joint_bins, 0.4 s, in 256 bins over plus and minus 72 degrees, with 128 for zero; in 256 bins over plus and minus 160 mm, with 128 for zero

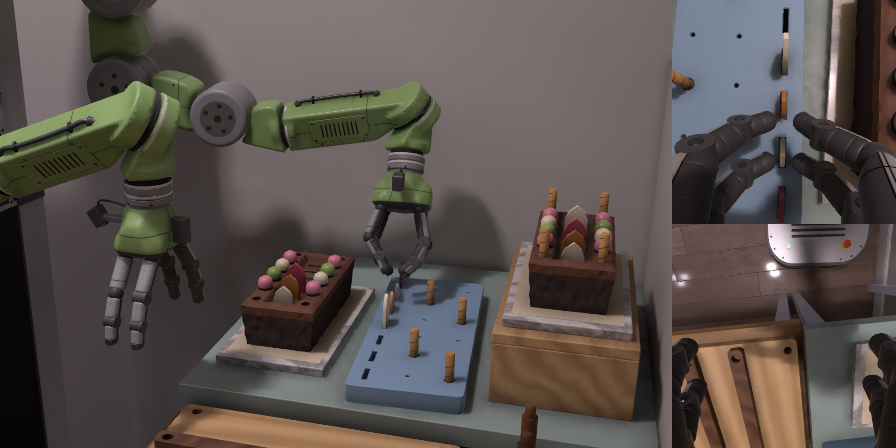R joints -10 -62 90 82 125 142 44, 338 -153 117, 0 0 -100, 0 100 0, 126, tips 18 -74 147, 18 74 147, -18 74 147, -18 -74 147. L joints 13 -1 64 36 70 -125 43, 553 196 83, 6 -44 -90, -99 -14 0, 12, tips 18 14 147, 18 -14 147, -18 -14 147, -18 14 146. Torso joints 763. Base. Camera 919 -1035 587, -34 89 -32, 93 36 0

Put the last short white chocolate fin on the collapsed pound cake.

128 128 128 128 128 128 128 255 128 128 128 128 128 128 128 128 128 128 128 128 128 129 122 129 124 135 122 25 128 128 128 128 128 128 128 128 128 128 128 128 128 128 128 128
